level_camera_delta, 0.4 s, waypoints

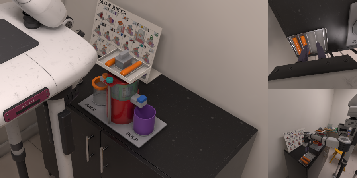R -267 1158 1508, 0 100 0, 74 0 -67, 27. Base. Camera 1267, 3 66 75, 100 -5 0

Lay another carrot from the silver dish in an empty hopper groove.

R468550536501500500500 B500500500
